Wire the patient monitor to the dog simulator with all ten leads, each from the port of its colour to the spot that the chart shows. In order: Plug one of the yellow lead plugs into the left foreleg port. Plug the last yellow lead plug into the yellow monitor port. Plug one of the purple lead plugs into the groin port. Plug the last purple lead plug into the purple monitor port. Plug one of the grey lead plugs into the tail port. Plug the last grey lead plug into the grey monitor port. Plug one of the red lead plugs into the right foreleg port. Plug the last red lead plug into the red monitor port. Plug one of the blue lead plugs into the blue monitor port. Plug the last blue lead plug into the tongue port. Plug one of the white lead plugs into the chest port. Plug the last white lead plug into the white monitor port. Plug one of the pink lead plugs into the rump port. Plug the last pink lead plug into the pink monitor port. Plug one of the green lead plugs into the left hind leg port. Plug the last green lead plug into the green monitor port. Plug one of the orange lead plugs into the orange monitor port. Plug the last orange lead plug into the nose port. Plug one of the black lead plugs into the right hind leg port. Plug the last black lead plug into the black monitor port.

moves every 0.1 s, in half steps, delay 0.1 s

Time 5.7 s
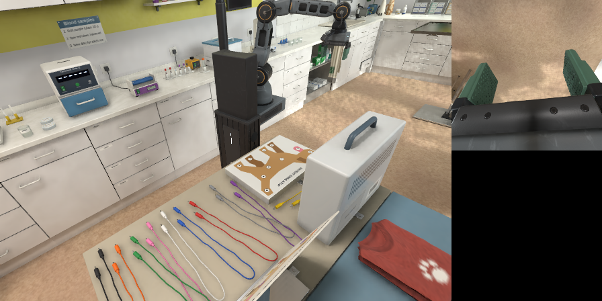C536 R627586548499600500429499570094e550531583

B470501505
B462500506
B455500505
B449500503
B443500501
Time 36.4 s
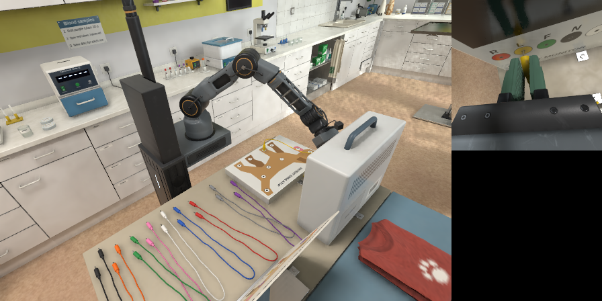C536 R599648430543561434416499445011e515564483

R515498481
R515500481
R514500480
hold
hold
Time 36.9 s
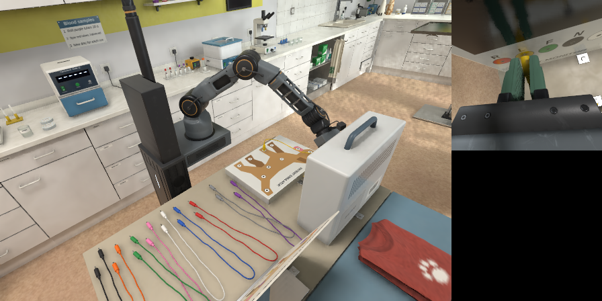C536 R601648428542562434416499445012e516566482

R503498494
R499498499
hold
R499498499
R497498500
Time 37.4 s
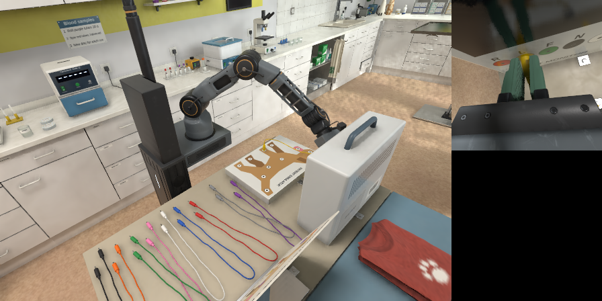C536 R601648428543562434417499445012e516565482

hold
R497498500500500500500
R499500501
R499500504
hold
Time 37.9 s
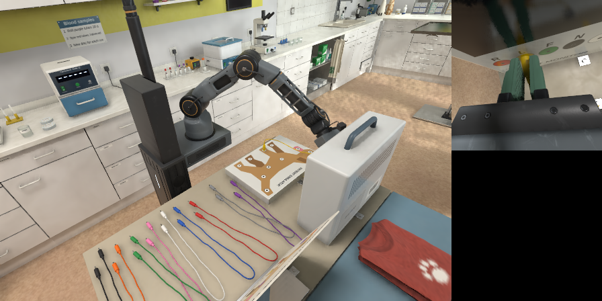C536 R601648428543561434417499445012e516565482

hold
R500500500500500500510
R501500499500500500515
hold
hold
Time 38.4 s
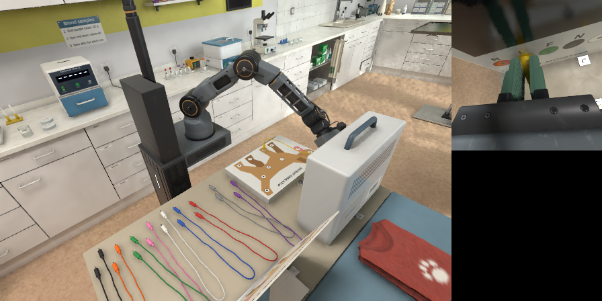C536 R601648428543561434417499445012e516566482

hold
hold
hold
R499496501
R492468514
R481438529501502499533
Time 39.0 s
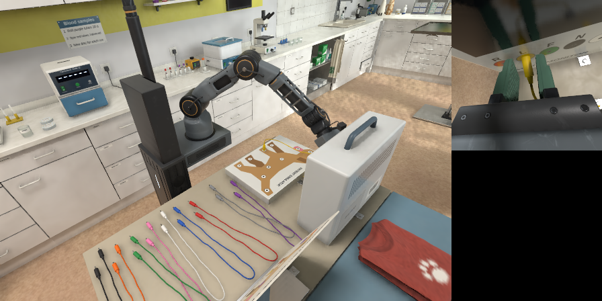C536 R601648428543561434417499445027e516565482

R467416534501506499500
R457412530503512503500
R434434519507534504500
R407462510513556504500
R398478504514564505500
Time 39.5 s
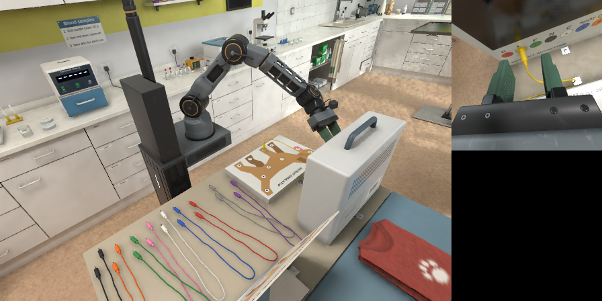C536 R590628435534563430410500456044e504551489

R397484500517564505500
R395486502517566503500
R395488502516568501500
R400490503514568500500
R401492501514568497500
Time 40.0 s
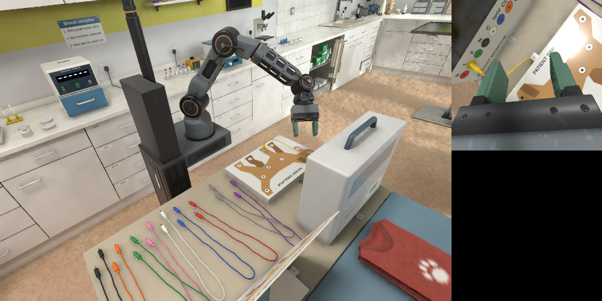C536 R562623436491574433401501515060e496544490

R404494496511568497500
R409500493508568497500
R414508489504568499500
R418512484503568500500
R422518480501568501500
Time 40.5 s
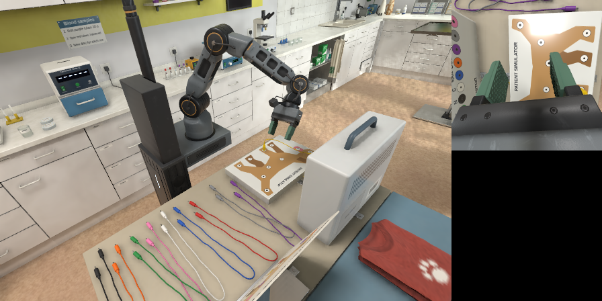C536 R537622435458580457429501571060e490542487

R426524476500568503500
R432528473500568506500
R434532470499566507500
R440536467499564510500
R443540464500564511500
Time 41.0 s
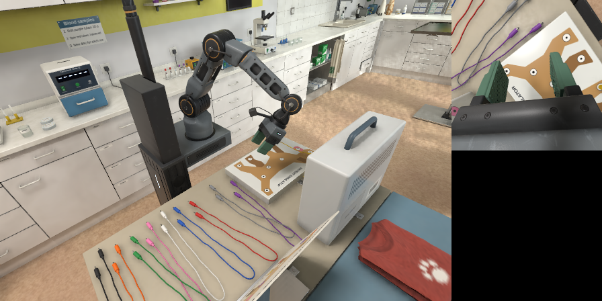C536 R517629428438578492486500599060e490545475

R446542461502566513500
R446544461503566511500
R449546464504564510500
R451550464504562510500
R461562471504550507500
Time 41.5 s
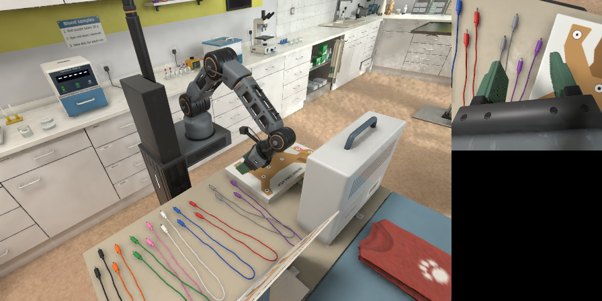C536 R502641418438571534547500588060e490558456

R473570479504534504500
R487546490503518503500
R496516496
hold
hold
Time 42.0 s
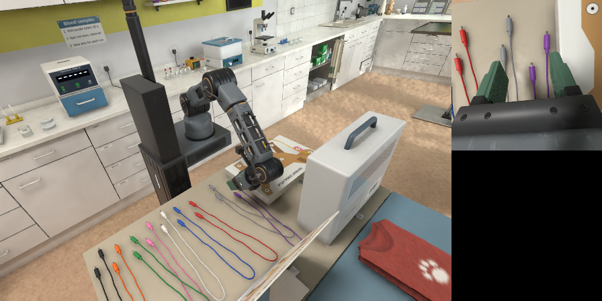C536 R496654413447566553570500571060e488569445

R501510501503502503465
R503522500507504507500
R503536497511508511500
R503546497514510514500
R501548499511508511500
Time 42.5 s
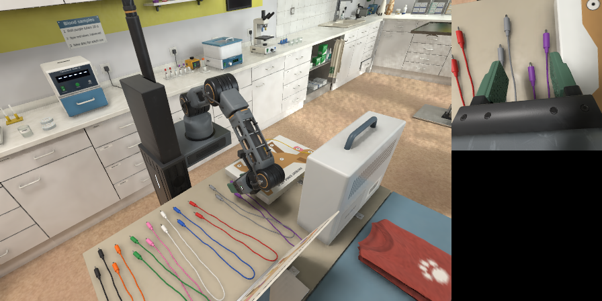C536 R496658413446561558573500569055e490575442

R501542499507506507500
R500536500504504504500
R500532500
R500524500
R500518500500500500475
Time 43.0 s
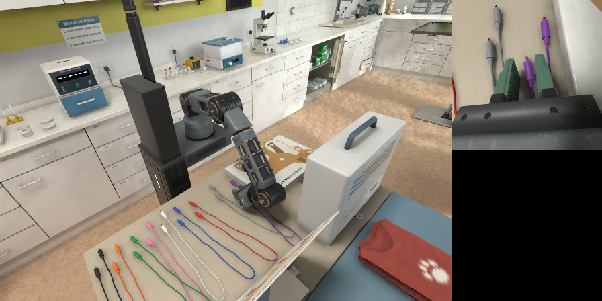C536 R496669412445553564576500565025e491589437

hold
hold
hold
hold
hold
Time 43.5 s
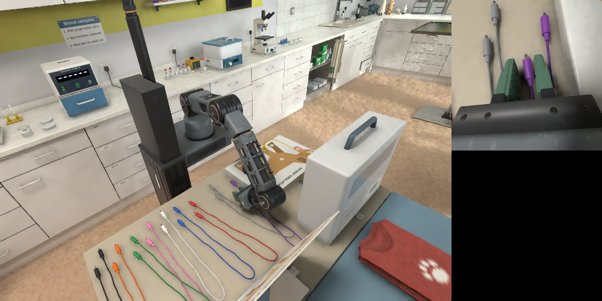C536 R497671412445553565576500565018e492590437

hold
hold
hold
hold
R499486501
R499462501
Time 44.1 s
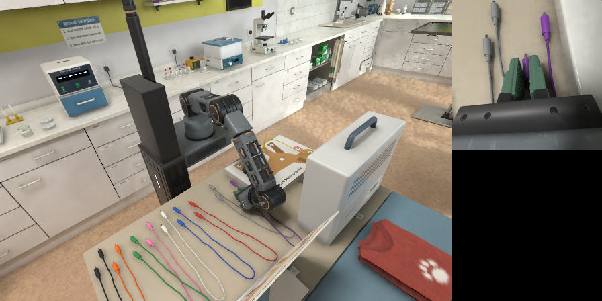C536 R497671412445553565576500565012e492590437

R500432500
R500416503497500497500
R502414513487494487500
R503418525477488478500
R505434538466484467500
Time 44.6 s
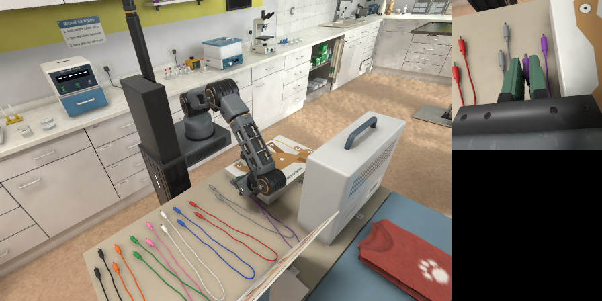C536 R497654413446559561575500566012e489574442

R506456542458482460500
R508462544458482454500
R509462545460482452500
R511462544461480451500
R513462544464478448500
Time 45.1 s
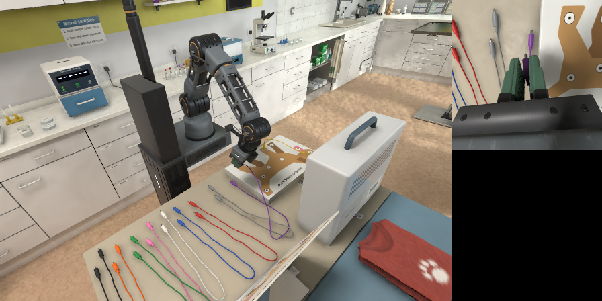C536 R498640425469592525563500578012e477542469

R516462544467478448500
R525464543468476447500
R536466543472472448500
R549470542478468448500
R571480536484460454500
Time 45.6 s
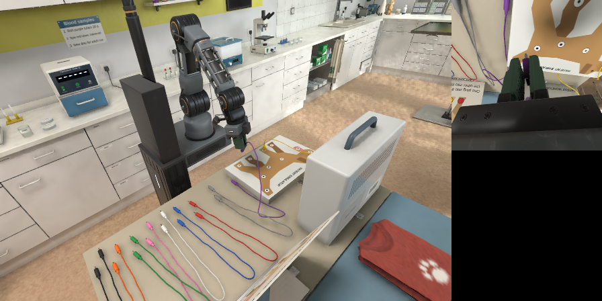C536 R503631436512599494545500589012e458531498

R592496528490452459500
R599526521495452468500
R591558513497458477500
R561586506498474487500
R524602501500490494500
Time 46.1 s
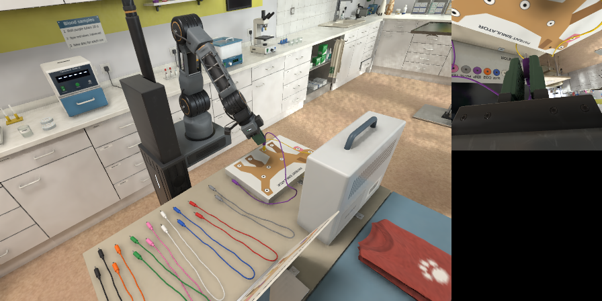C536 R527634444551586498504500600012e462532493

R503592500
R500574500
R503552500
R501532499
R500516500
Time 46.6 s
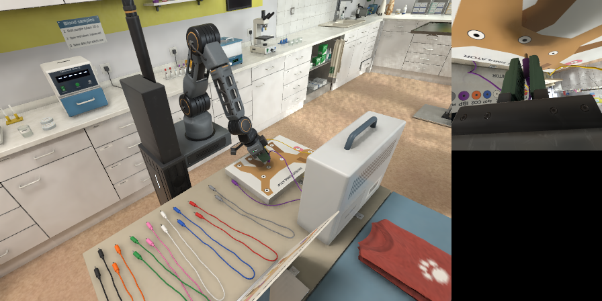C536 R530656445553585500500500600012e477539476

hold
hold
hold
hold
hold
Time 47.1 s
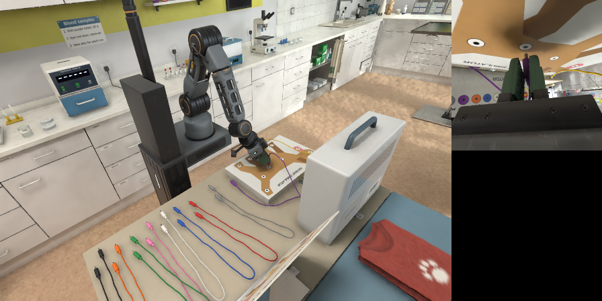C536 R530658445553585500500500600012e478540475

hold
hold
hold
hold
hold
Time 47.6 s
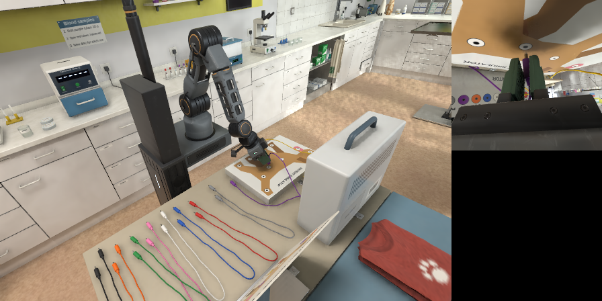C536 R530658445553585500500500600012e478540475

hold
hold
hold
hold
R499506501
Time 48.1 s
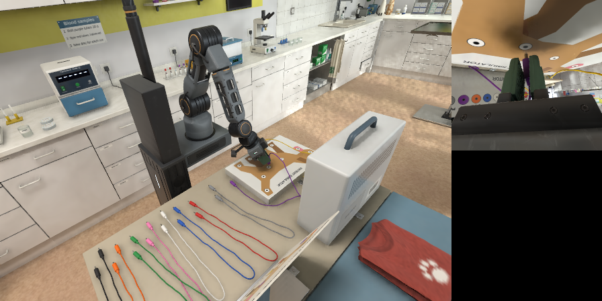C536 R530658445553585500500500600012e478540475

R499512501
R500510500
R500508500
R500512500
R500514500
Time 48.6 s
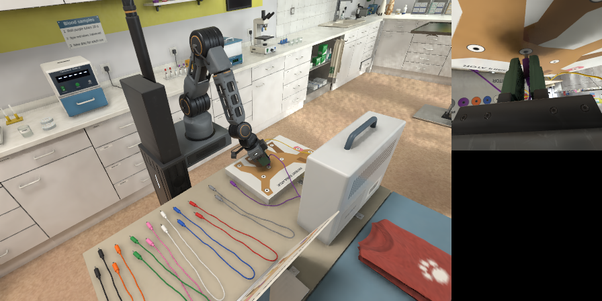C536 R530660445553585500500500600012e479541473

R500510500
hold
hold
R500510500
R500516500
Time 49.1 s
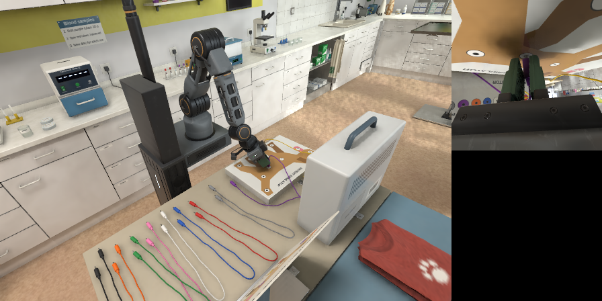C536 R530661445553584500500500600012e480542472

R500520500
R500524500
hold
hold
R500508500
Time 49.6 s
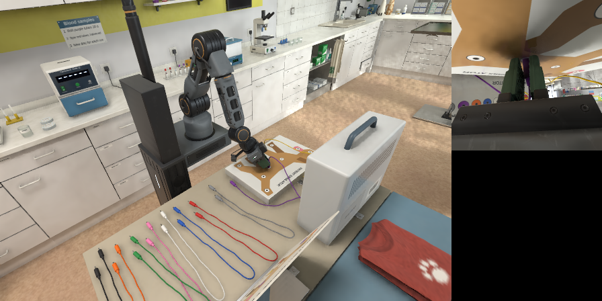C536 R530663445555584500500500600012e481543470

R499500501
R499498501
hold
hold
R500500500500498500511
R500502500500498500515
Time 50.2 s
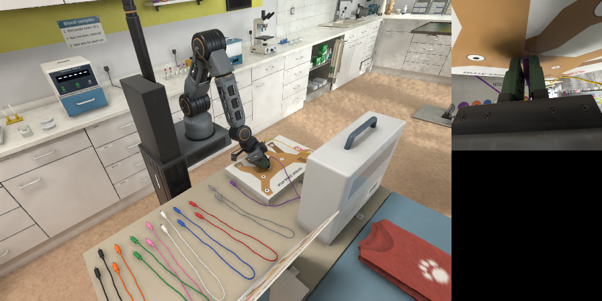C536 R530663445553585500500500600012e481543471

hold
hold
R500502500
hold
hold
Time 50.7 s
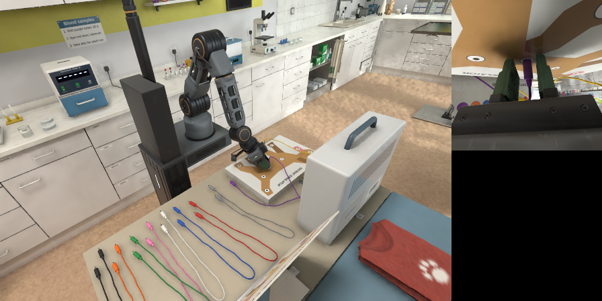C536 R530663445553585500499500600027e481543471

R500498500
R496480501
R490456502
R483426500
R479402499
R477392500
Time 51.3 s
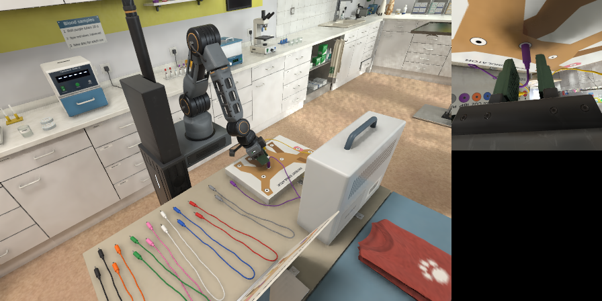C536 R528654445553585500499500600027e474538478

R475390500501502501540
R466388495503510506540
R457386486502520510540
R450388480503532517540
R446394475506540525540
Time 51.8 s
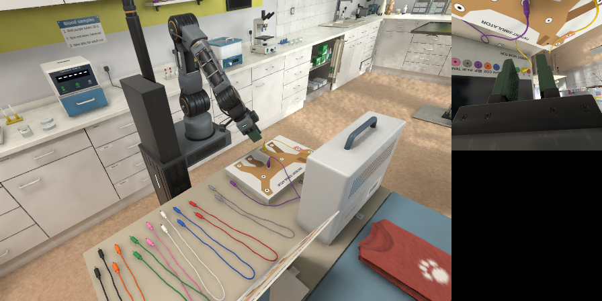C536 R519623443550586496507500600033e455531502

R450430468510540538540
R456470462515538551540
R468510461519532555532
R477532464525528555500
R483548466529524556500
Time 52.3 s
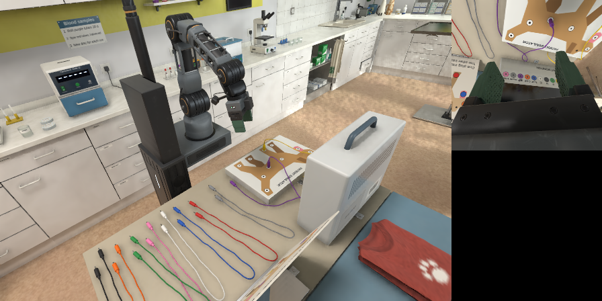C536 R507609435512599495541500591078e454531503

R487556465532522556500
R490560468533520555500
R490562470535518553500
R490572470538518550500
R492576470535518545500
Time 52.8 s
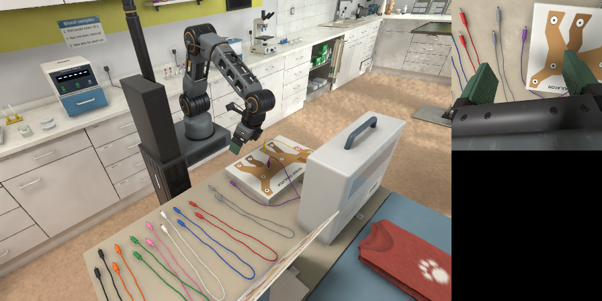C536 R503623426463589527559500581092e476540473

R494568480524512529500
R497554492512506514500
R499530499504502504500
hold
hold
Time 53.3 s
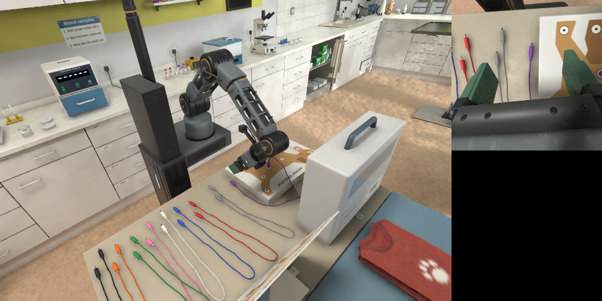C536 R501639421447570547567500574092e487557455

hold
R496508504500502500460
R492520509500506500460
R485534513501510501460
R480542517503512503500
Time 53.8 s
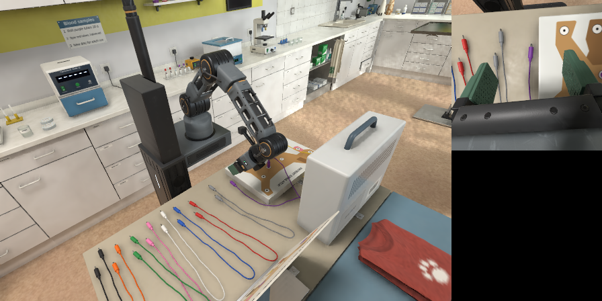C536 R500641422448570549568500573092e487557455

R478546517503514503460
R478548517501514501460
R478550517501514501460
R479548519501514501460
R483546514501512501467
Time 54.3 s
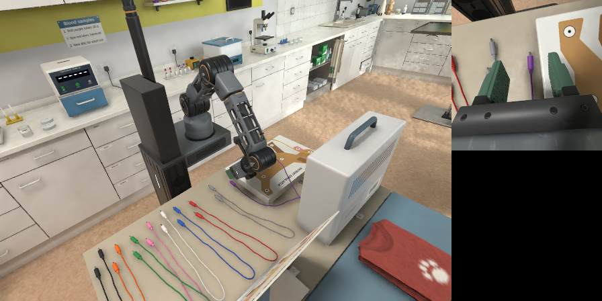C536 R495654427453568557577500564052e486561450

R487542510501508501500
R492538506
R494534503500502500500
R496536501
R490548499
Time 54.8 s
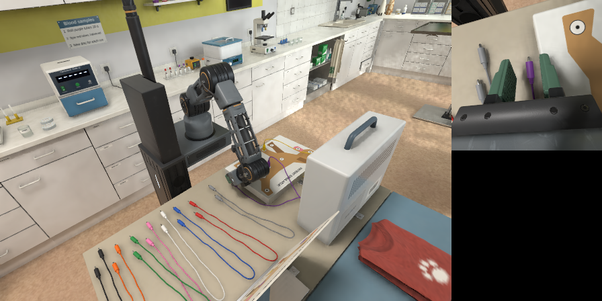C536 R493663430458567561581498558031e486565447

R486556495
R500502494500500500500 B500500500
hold
R499504496494500506504
hold
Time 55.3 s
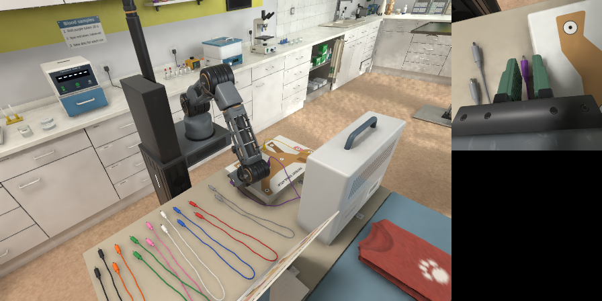C536 R494663429460566564581493558019e486566446

hold
R499500501
hold
R500496500499500501493
R493484496497500506500
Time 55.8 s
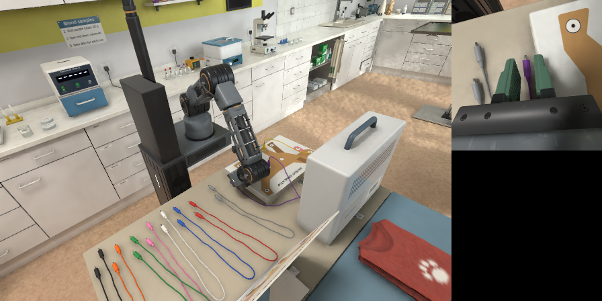C536 R493663429459566563581496558022e486566446

R490476490492498506500
R498486484480496495500
R508500480470492482500
R514506477466490475500
R514508480470490476500
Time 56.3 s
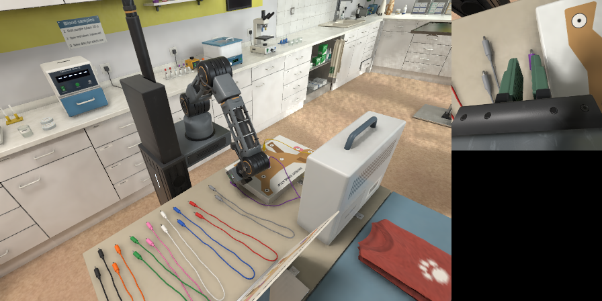C536 R493660426460576551580501561016e484560450

R507518487483494486500
R501528496494498494500
R501534501
R503530503
R504522504
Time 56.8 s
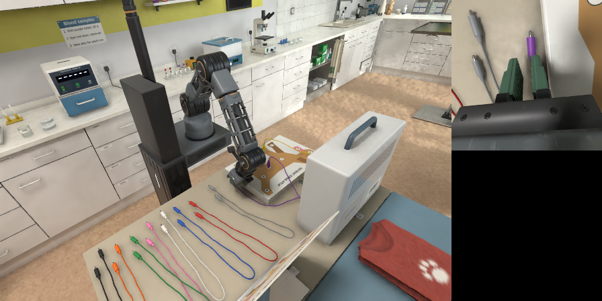C536 R495666424467586538577501564016e484558452

R504518504
R503520503
R501522501500500500485
hold
R500504500
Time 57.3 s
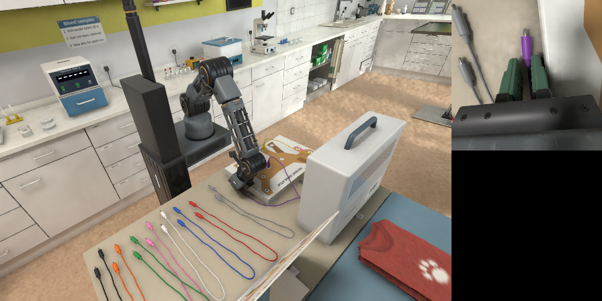C536 R496672424467586538577501564016e486561450

hold
hold
hold
R494502497
R486498489
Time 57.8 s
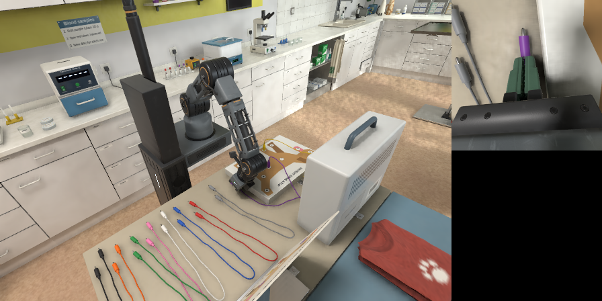C536 R496672424467587538577501564002e486561450

R477496481
R469496475
R467498474
R470500474
R476502479500500500521
